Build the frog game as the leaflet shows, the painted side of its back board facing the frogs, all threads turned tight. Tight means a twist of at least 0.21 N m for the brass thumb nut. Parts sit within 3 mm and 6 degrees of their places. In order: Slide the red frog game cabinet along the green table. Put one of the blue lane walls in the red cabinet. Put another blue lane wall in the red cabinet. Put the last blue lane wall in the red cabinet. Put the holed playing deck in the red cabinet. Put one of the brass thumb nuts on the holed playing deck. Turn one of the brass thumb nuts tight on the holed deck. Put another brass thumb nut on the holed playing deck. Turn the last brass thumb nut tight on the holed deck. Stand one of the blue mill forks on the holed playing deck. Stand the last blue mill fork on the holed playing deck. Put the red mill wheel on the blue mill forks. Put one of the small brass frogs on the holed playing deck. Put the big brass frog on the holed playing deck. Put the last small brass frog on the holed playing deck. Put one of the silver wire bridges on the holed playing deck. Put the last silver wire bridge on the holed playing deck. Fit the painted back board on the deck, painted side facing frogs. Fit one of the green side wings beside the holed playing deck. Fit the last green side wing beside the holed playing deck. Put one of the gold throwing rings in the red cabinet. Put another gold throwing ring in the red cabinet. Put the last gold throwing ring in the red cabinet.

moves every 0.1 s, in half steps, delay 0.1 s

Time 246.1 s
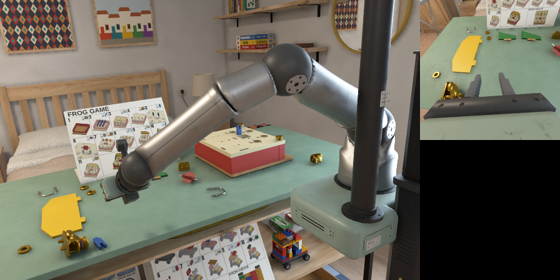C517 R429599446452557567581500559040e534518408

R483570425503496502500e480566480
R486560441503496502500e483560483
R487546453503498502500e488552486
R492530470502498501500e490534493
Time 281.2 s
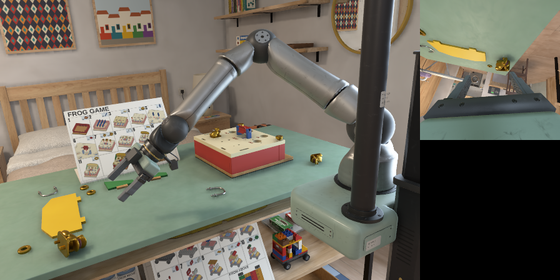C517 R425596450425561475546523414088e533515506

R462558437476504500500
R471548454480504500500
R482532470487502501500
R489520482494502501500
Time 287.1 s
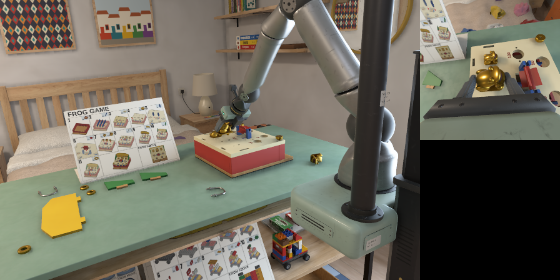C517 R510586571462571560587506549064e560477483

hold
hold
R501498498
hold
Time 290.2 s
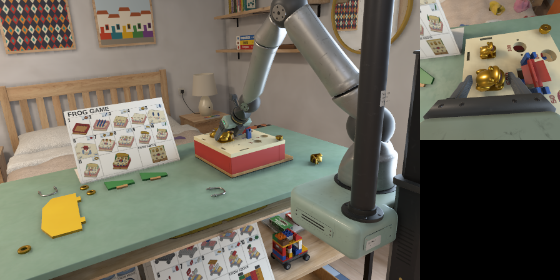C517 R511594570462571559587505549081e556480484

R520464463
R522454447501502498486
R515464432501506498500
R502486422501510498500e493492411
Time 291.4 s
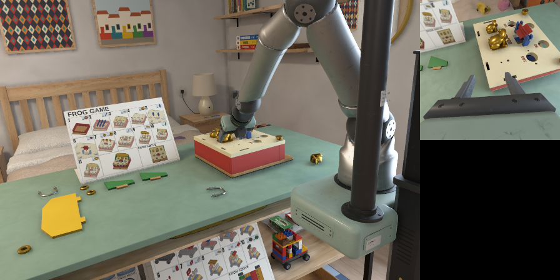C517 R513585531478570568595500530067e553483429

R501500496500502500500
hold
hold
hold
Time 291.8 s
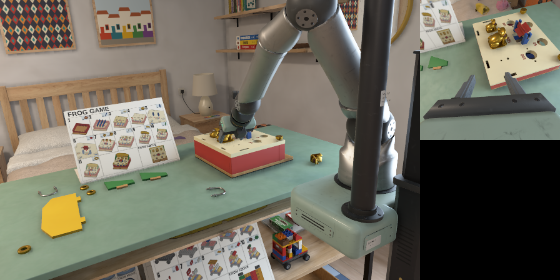C517 R513585530479570569596500529067e553484428

B500496500
B500488500
B500479500
B500469500
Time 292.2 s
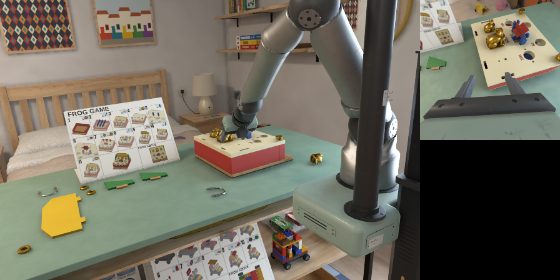C517 R518585533479570569596500529067e557484430

R500500500 B500460500
B500453499
B500447499
B500441500
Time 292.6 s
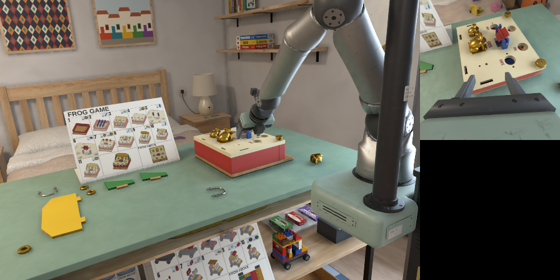C517 R536585542479570569596500529067e575484439

B501437500
B501435499
B500434499
B500433500
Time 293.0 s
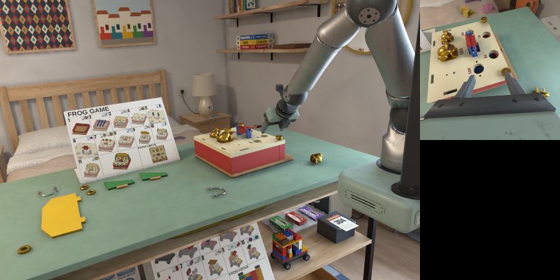C517 R562585556479570569596500529067e601484453

B500435500
B500438500
B500442499
B501448499
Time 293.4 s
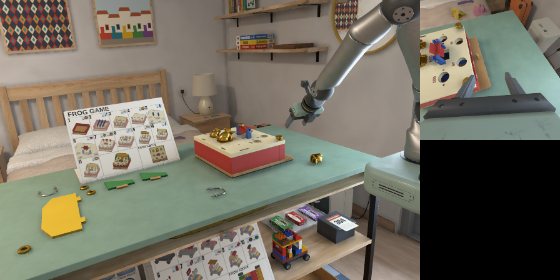C517 R587585569479570569596500529067e626484466

B501455500
B500463500
B500471500
B500480500
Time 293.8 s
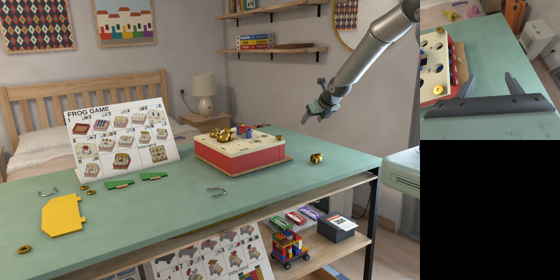C517 R602585577479570569596500529067e641484474

B500490500
hold
hold
hold
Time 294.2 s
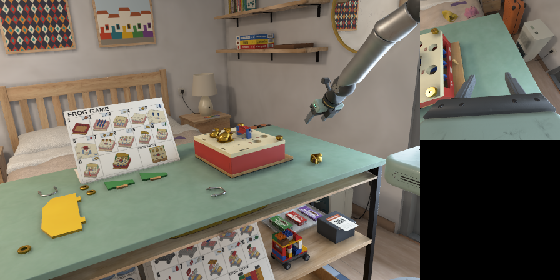C517 R604585578479570569596500529067e643484475

hold
hold
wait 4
Re504496505
Re506492509
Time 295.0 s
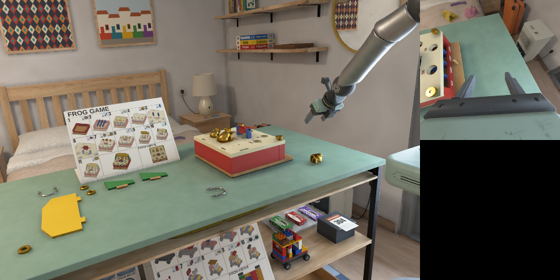C517 R604585578479570569596500529067e643484475

Re506490512
Re510488517
Re519478531
R497500488500502500500e529470541
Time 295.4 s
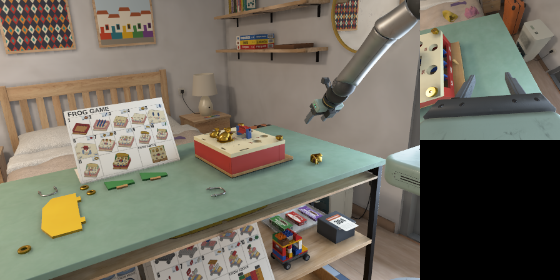C517 R604585578479570569596500529067e646481480

R495500469503506500500e536468536
R491502444504512498500
R489506423504516498500
R491530414504518498500
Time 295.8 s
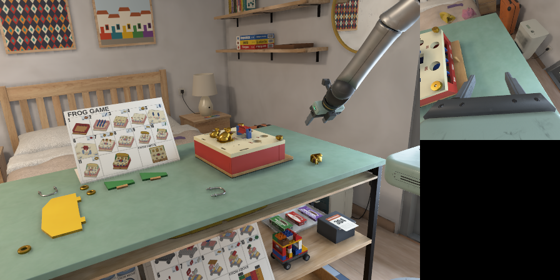C517 R602585566485568572598499521067e652476484

R493560418507518498500
R494576431507518498500e436562431
R496578445504516498500e440566439
R496568458503512500500
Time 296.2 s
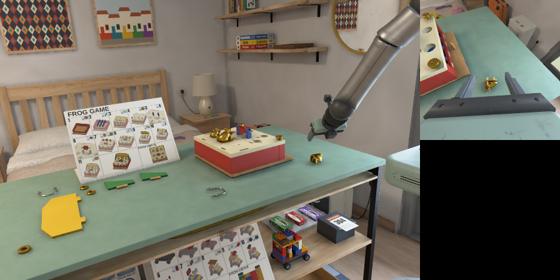C517 R601600551497565576600497507067e641488470

R498556466503510500500
R499540474
R501526486500504500500
R500514490
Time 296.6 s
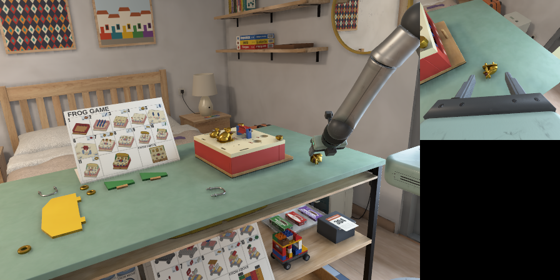C517 R600610545501563577600497502067e635496465

hold
hold
R500500500
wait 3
R500514517
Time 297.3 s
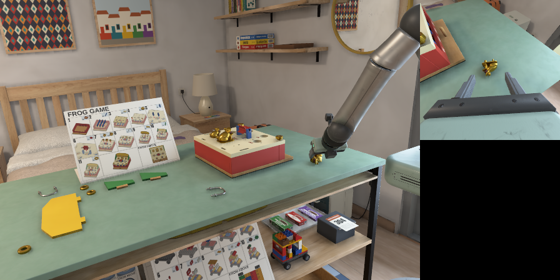C517 R600611544501564577600496502067e634497465

R500528534
R499534542
R500532540e466544492
R501526533e473538493
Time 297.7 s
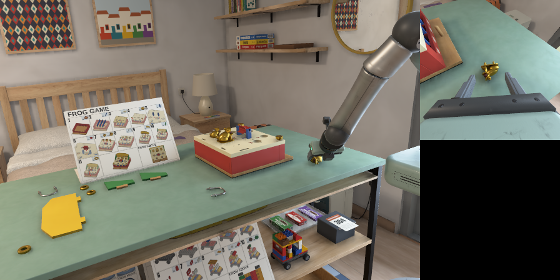C517 R600616551501564577600496502067e627505464

R501518523e481528496
R500510510
hold
hold
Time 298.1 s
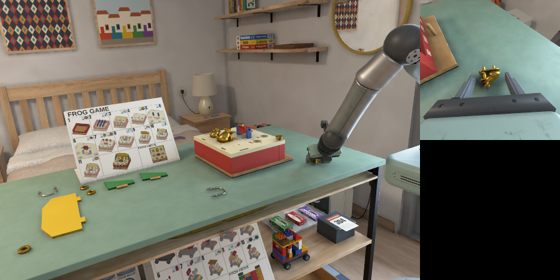C517 R601620556501564577600496502067e624509464

R500500500500500500465
hold
hold
hold
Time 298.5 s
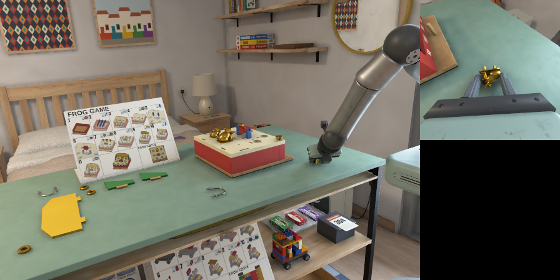C517 R601620556501564577600496502043e624509464

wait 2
R498476499501498498500
R494450501501496498500
R479422505505484496500e543440512
R462400507509470491500e558438502
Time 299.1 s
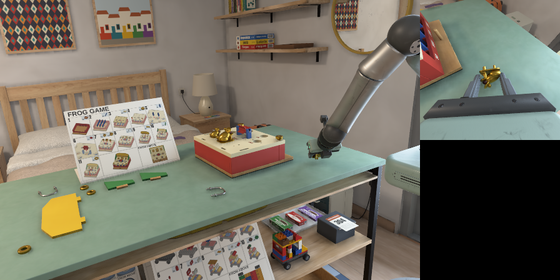C517 R598610556497562578600495508043e630500466

R452386507511462488500e569434508
R447386511515456486500
R449400509517454480500e558440532
R451420506520452473500e546448546
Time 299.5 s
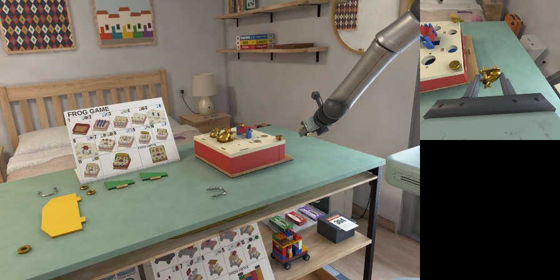C517 R587586558479556580590480538043e645485471

R458450507519454467500e523474529
R466478505520458463500
R470492503521460461500
R473498503522460459500
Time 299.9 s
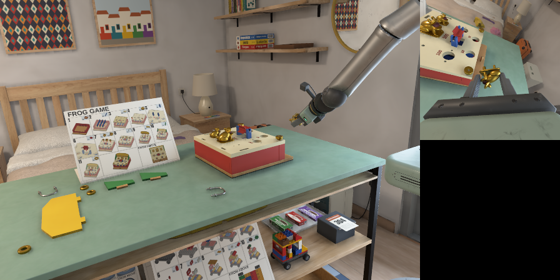C517 R579579559467552579564451559043e647482475

R476498502522462459500
R475498504524464461500
R475500504524464461500e485516487
R478500503523466462500
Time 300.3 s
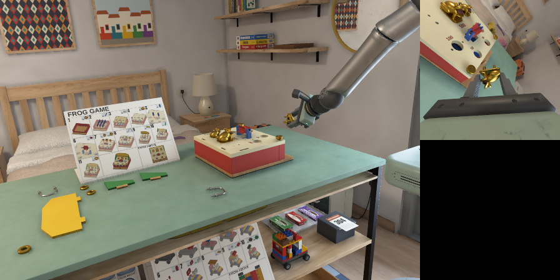C517 R574579560461550577526425561043e644484473

R482498501520472470500
R486498502516478475500
R490500500511484481500
R493500500507490490500
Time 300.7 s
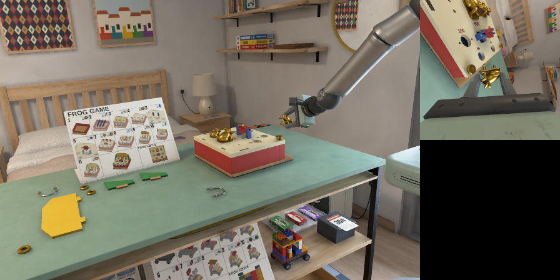C517 R570579560457549576499416554043e642486472

R496498502504494495500
hold
hold
hold
B500505500
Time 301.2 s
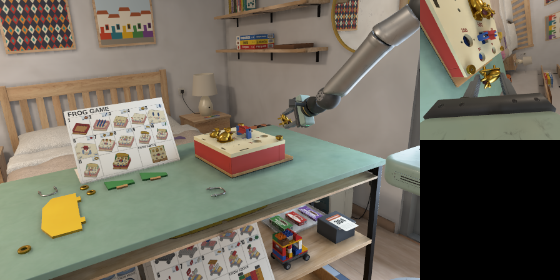C517 R570578561456549575495415552043e642486472

B500517500
B500533500
B499544500
B499547500
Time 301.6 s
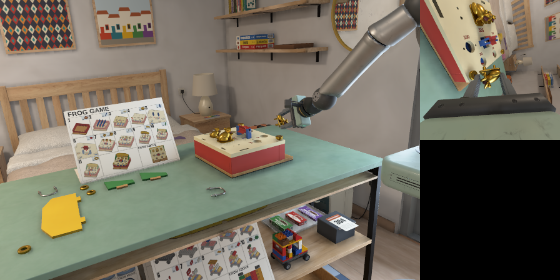C517 R561578556456549575495415552043e631486466

B500541500
B500527500
hold
hold
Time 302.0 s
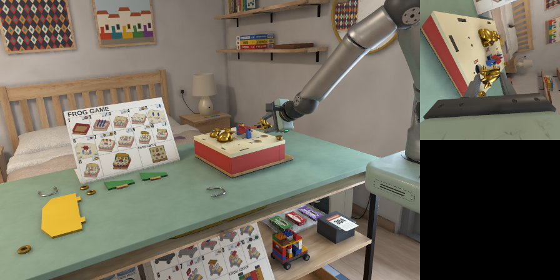C517 R547579549456549576495415552043e620486460

hold
hold
hold
hold
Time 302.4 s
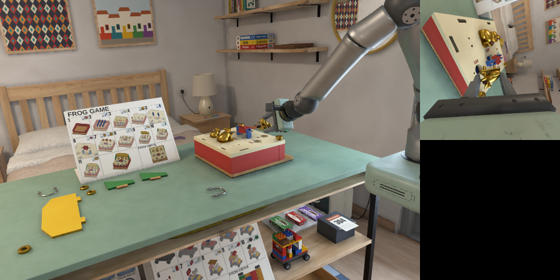C517 R548578549456549576495415552043e621486461

hold
R494500501505494494500
R490500500511486485500
R484498501518480476500
R480498503524474471500
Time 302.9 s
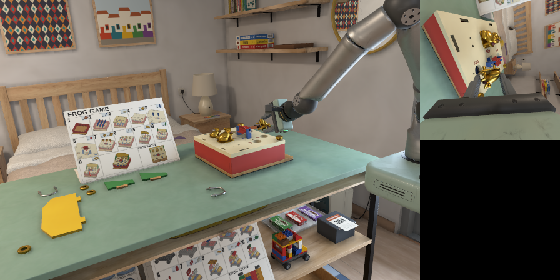C517 R546578549455548575485413547043e619488459

R478500503528468466500
R478500503527468463500
R477498501527468460500
R477500501525468459500
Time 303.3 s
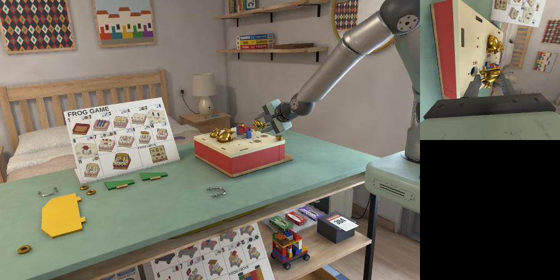C517 R541578550450546573452415522043e616491457

R480500503523470458500
R482500501522470457500
R483502500522470457500
R483502503522472457500
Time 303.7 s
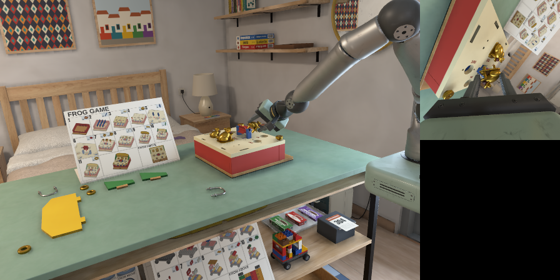C517 R537579551450551570425435493043e613495454

R476504502520472455500
R470508503519470457500
R459514509518472459500
R447520511515474459500
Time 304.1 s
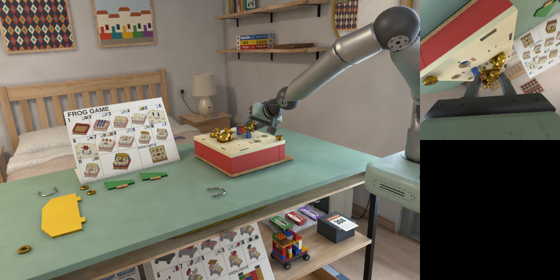C517 R531580552453557567412466467043e608500454

R445526507512478467500
R456524505509482474500
R476522502505490486500
R492520501
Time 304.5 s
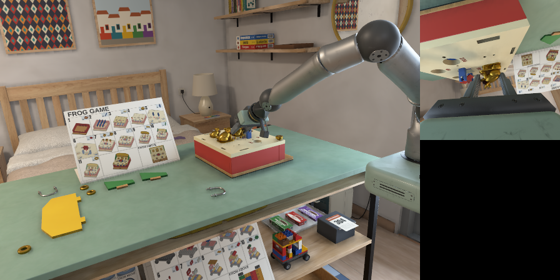C517 R521586553457563565413491451043e601507458

R500514500500498500500
R500506500
hold
hold
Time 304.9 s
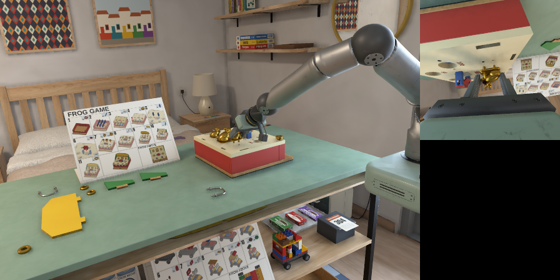C517 R520588553457563565414492450043e600507459

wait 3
R500502500
R500508500500502500500
R500510500502502501500
R500510500
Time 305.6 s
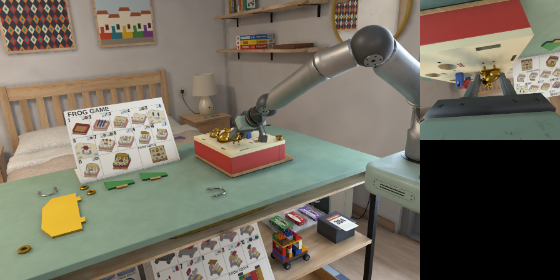C517 R520590553457562565413492451043e600509458

R500510500
R500512500
R500510500
R500510500
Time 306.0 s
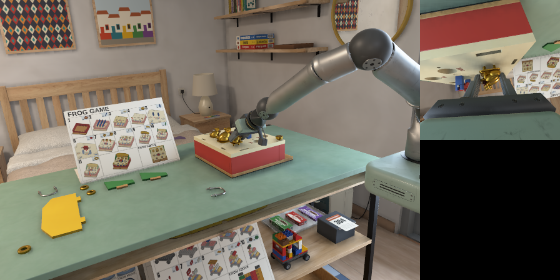C517 R520592553457562566413492451043e599510458

R500512500
R500512500
R500510500
R500508500
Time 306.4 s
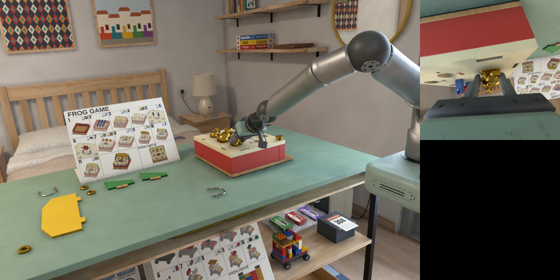C517 R520595553457562566413492451043e598511458

hold
hold
R500500500
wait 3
R500500500500500500519
hold
